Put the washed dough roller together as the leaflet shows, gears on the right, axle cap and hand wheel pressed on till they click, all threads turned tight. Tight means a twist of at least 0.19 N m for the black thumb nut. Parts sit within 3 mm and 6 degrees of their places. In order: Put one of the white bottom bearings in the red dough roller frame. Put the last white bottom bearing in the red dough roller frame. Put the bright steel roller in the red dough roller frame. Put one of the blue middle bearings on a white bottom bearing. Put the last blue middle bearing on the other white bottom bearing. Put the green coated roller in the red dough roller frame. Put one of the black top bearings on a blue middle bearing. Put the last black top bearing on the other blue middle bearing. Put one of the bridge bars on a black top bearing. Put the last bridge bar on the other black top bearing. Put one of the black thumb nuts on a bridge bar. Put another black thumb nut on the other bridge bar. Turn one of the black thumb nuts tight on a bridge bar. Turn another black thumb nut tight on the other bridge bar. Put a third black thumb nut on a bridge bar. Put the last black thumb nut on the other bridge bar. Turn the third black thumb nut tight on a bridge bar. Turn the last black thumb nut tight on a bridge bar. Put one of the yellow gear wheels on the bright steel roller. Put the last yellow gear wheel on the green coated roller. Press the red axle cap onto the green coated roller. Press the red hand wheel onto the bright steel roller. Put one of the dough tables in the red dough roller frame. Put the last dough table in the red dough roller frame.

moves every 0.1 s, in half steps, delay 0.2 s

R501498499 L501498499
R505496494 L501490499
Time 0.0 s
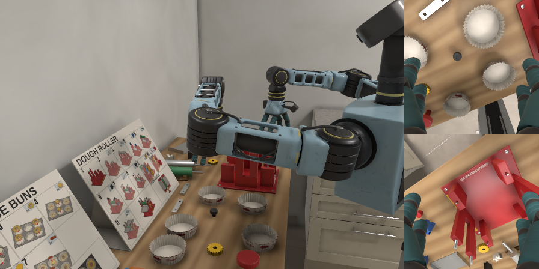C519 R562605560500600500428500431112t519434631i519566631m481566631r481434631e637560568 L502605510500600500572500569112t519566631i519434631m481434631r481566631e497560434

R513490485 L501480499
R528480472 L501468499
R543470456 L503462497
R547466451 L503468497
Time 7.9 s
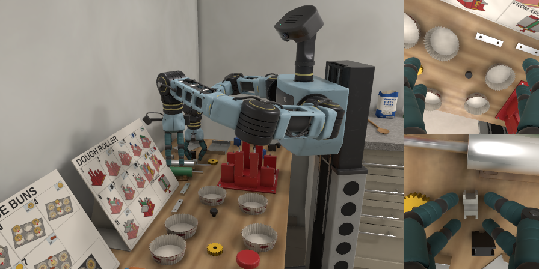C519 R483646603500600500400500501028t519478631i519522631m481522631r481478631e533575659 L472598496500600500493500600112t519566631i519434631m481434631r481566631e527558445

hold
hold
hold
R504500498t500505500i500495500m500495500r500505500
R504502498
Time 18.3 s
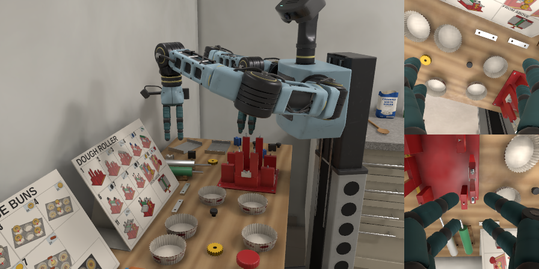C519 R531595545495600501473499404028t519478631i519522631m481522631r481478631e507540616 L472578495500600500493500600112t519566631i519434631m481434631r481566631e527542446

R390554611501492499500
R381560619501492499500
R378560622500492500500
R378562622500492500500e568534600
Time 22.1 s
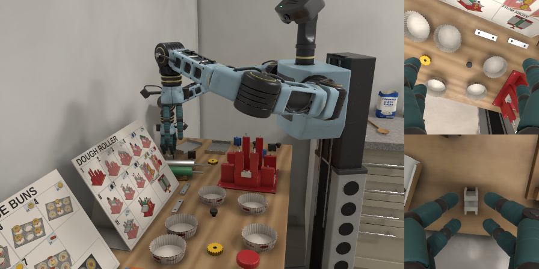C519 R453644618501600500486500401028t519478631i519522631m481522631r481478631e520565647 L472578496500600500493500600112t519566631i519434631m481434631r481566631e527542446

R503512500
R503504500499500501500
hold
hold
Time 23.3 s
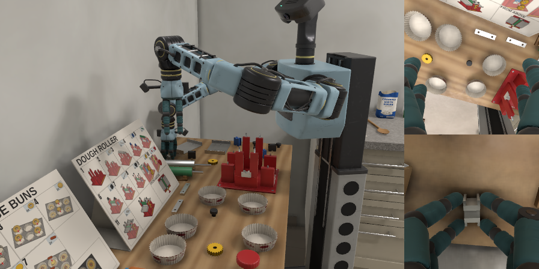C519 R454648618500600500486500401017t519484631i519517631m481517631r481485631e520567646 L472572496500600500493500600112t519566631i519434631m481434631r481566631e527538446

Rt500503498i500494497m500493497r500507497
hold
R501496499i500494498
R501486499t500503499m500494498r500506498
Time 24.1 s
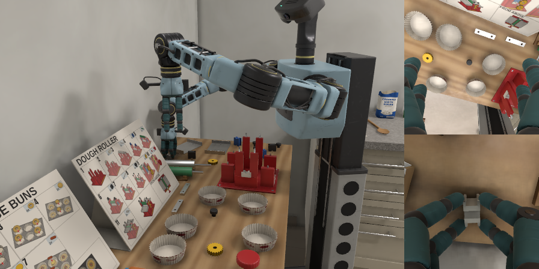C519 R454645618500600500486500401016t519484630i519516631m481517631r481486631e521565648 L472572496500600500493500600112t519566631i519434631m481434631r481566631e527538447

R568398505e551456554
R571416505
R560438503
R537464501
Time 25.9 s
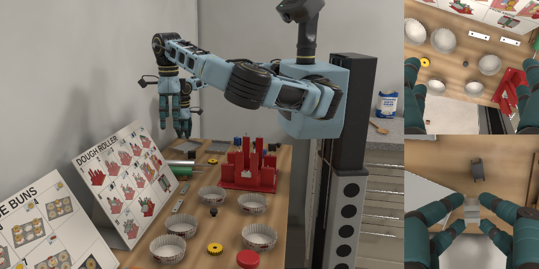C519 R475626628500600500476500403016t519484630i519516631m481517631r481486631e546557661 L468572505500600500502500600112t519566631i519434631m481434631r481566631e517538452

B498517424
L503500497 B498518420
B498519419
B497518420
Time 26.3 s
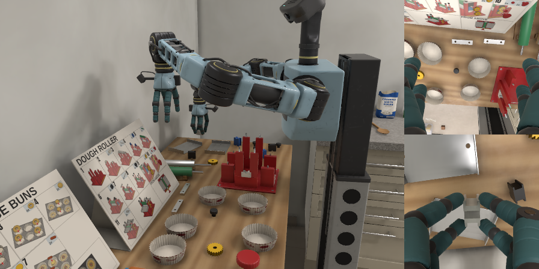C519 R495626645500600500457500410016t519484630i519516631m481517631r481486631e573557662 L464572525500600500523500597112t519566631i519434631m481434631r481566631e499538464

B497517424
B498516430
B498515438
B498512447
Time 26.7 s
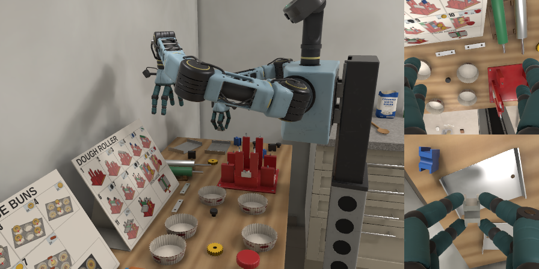C519 R522626657500600500438500422016t519484630i519516631m481517631r481486631e600557656 L464572548500600500544500590112t519566631i519434631m481434631r481566631e485538479

B499509458
B499507470
B499504483
hold
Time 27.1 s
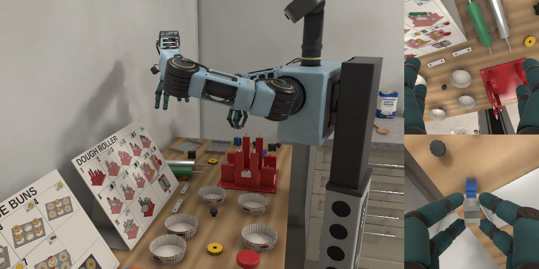C519 R539626661500600500427500432016t519484630i519516631m481517631r481486631e615557650 L466572562500600500557500582112t519566631i519434631m481434631r481566631e478538489

hold
hold
hold
hold
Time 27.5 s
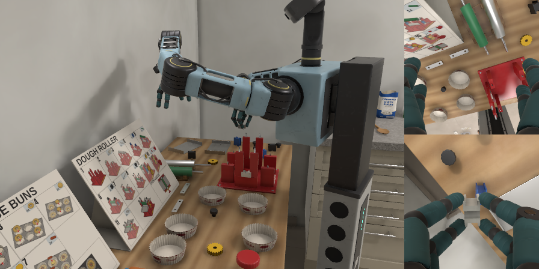C519 R542626662500600500426500433016t519484630i519516631m481517631r481486631e616557650 L467572563500600500558500581112t519566631i519434631m481434631r481566631e478538490

L501508501500512500500t500489500i500511500m500511500r500489500
L500520506500526500500t500488500i500512500m500512500r500488500
L499542516500554500500t500489500i500511500m500511500r500489500
L498564523500578500500t500489499i500511499m500511499r500489499
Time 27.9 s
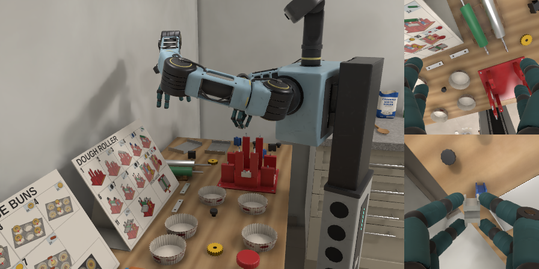C519 R542626662500600500426500433016t519484630i519516631m481517631r481486631e616557650 L467573564500600500562500578099t519557632i519442632m481442632r481558632e478538491

L497584530500604500500t500489500i500511500m500511500r500489500
L496598534500620500500t500489500i500511500m500511500r500489500e497540524
L496604537503630500500t500488500i500512500m500512500r500488500
L496606540503634500500t500488500i500511500m500511500r500489500
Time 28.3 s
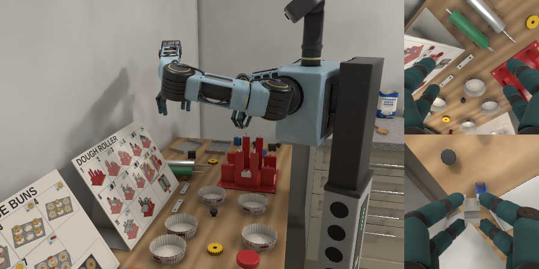C519 R541626662500600500426500433016t519484630i519516631m481517631r481486631e616557650 L466584568500600499592500540074t519544631i519454631m481454631r481546631e477544494

L496608540503634500500t500495500i500510500m500510500r500490500
L496608540501636501500t500496500i500505500m500505500r500495500
L496610540501636501500t500499500i500501500m500501500r500499500e507546539
L496608540501636501500t500495499i500506499m500506499r500494499e511544545
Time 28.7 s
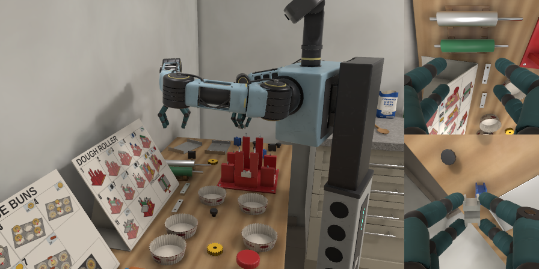C519 R541626662500600500426500433016t519484630i519516631m481517631r481486631e616558650 L466601575500600499595499469053t519534631i519466631m481466631r481534631e477551499

L496608540503636500500t500499500i500501500m500501500r500499500e513544545
L496608540503634500500t500496499i500506499m500506499r500494499
L496602537503628500500t500501500i500499500m500499500r500501500
L496594534501616501500i500499500m500499500r500501500
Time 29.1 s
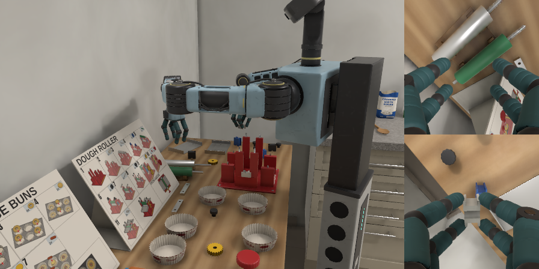C519 R542626662500600500426500433016t519484630i519516631m481517631r481486631e616557650 L465618582501600500550499413047t519531631i519468631m481468631r481532631e479558506

L495572526501592501500
L498552517501566501500i500499500m500499500r500501500
L499528510501538501500
hold
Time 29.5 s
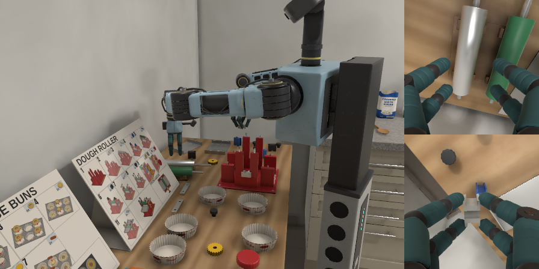C519 R541626662500600500426500433016t519484630i519516631m481517631r481486631e616557650 L464631587501600499497499400048t519532631i519468631m481468631r481532631e482564513

hold
hold
L501500496
hold
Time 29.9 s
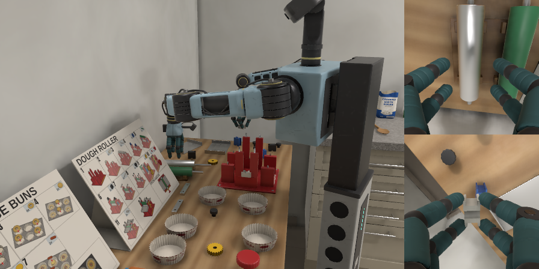C519 R542626662500600500426500433016t519484630i519516631m481517631r481486631e616557650 L464633588500600500489500401048t519532631i519468631m481468631r481532631e482565514

hold
L503508497
L506518500501502501500
L507532501
L507542501
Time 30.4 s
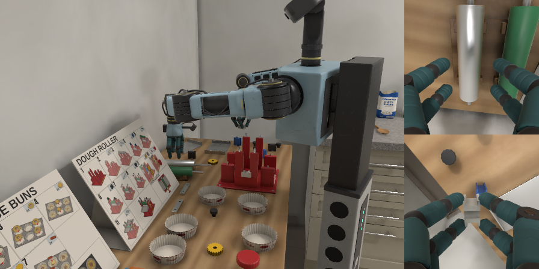C519 R542626662500600500426500433016t519484630i519516631m481517631r481486631e616557650 L464634588500600500489500401048t519532631i519468631m481468631r481532631e482566514

L504550498
L503552497
L500548497e511518515
L501538499
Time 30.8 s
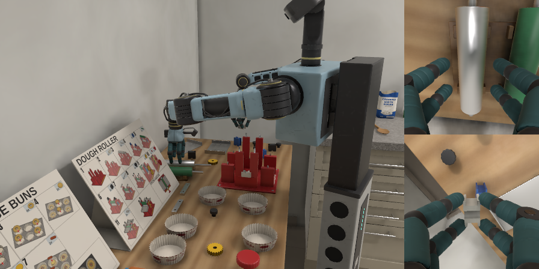C519 R542626662500600500426500433016t519484630i519516631m481517631r481486631e616557650 L465641588500600500488500401048t519532631i519468631m481468631r481532631e484569515

L501524499
hold
hold
hold
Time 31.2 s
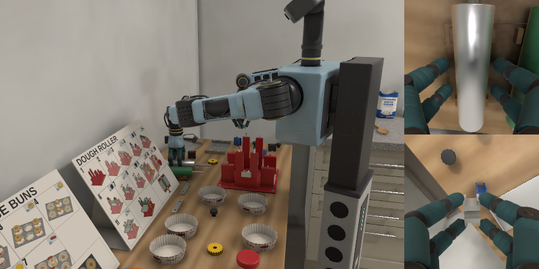C519 R542626662500600500426500433016t519484630i519516631m481517631r481486631e616557650 L465646588500600500488500401048t519532631i519468631m481468631r481532631e485571516

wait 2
R501488487500498500500
R502474477500496500500
R502448453500490500500
R504426430500484500500
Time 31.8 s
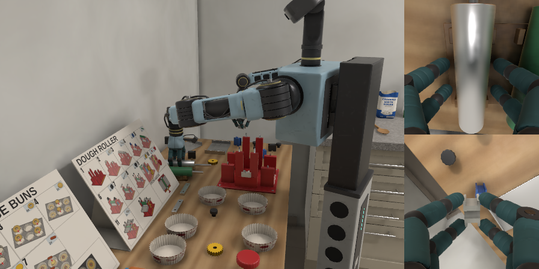C519 R542625661500600500426500432016t519484630i519516631m481517631r481486631e617557650 L465646588500600500488500401048t519532631i519468631m481468631r481532631e485571516

R504408404500478500500 L501498496
R505398382500474500500
R505404364500470500500
R507416350499468499500
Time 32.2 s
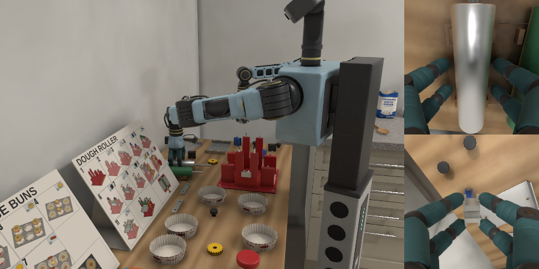C519 R542612648499600500433500426016t519484630i519516631m481517631r481486631e619554650 L465646588500600500488500401048t519532631i519468631m481468631r481532631e485571516

R510440338500466497500e462472500
R509458333500466497500
R509476327499464499500
R509488324499464499500
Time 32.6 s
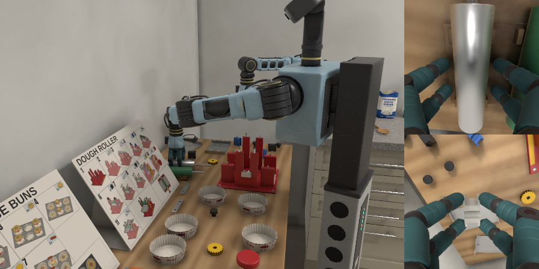C519 R543601625499600501447501415016t519484630i519516631m481517631r481486631e615550650 L465646588500600500488500401048t519532631i519468631m481468631r481532631e485571516

R510496323499464499500
R511502328497466497500t500502500i500494498r500507497e387482481
R508520355496472499500
R506538392497478500500
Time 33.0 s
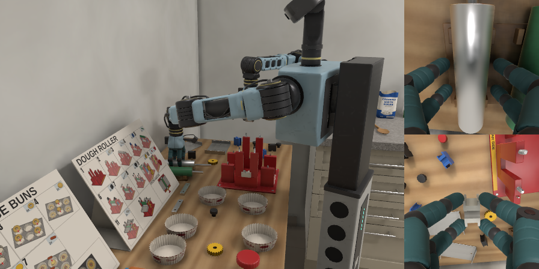C519 R544600598500600502464501407016t519484630i519516631m481517631r481486631e600548648 L465646588500600500488500401048t519532631i519468631m481468631r481532631e485571516

R506550435497486500500
R504548466
R504534484
hold
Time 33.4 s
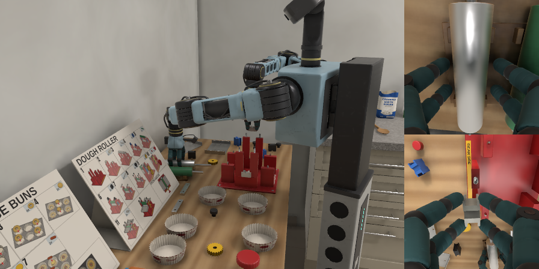C519 R544606585500600501473501404016t519483631i519515631m481517631r481486631e590549646 L465646588500600500488500401048t519532631i519468631m481468631r481532631e485571516

hold
hold
R501500499
hold
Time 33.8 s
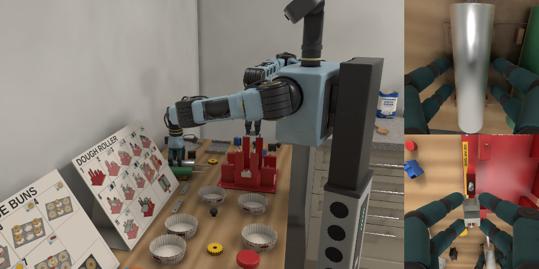C519 R545609584500600500474500403016t519483631i519515631m481517631r481486631e589550646 L465646588500600500488500401048t519532631i519468631m481468631r481532631e485571516

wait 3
R501500499
hold
hold
R503508500501506499500
R501516501501510499500
R500526500501510499500
R500534500
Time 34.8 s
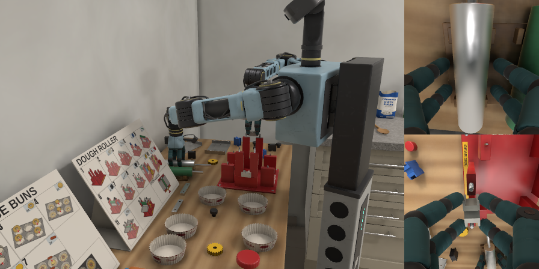C519 R545610584500600500472500404016t519483631i519515631m481517631r481486631e589550646 L465646588500600500488500401048t519532631i519468631m481468631r481532631e485571516

R501552499
R501570499500502500500
R503584497
R503586497
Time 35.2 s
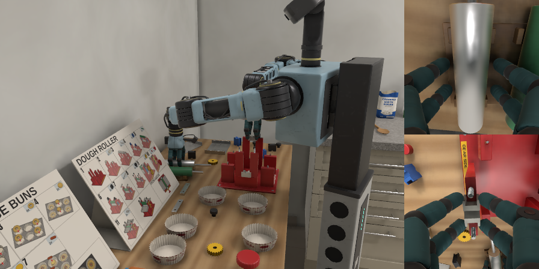C519 R544617584501600501469501405016t519484631i519515631m481517631r481486631e588554645 L465646588500600500488500401048t519532631i519468631m481468631r481532631e485571516

R504576498
R501558499
R501536499
hold
